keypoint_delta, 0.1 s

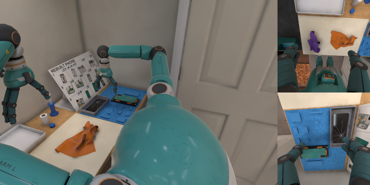R -188 519 922, 0 100 1, -94 -1 35, 99, tips 0 -59 146, 12 57 147, -12 57 147. L -372 350 491, 0 100 0, 34 0 94, 126, tips 0 75 145, 12 -74 147, -12 -74 147. Base. Camera 664, 1 50 86, 100 -2 0

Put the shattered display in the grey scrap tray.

R530479493506499497497501500t500500500i500500500m500500500 L500500500 B500500500
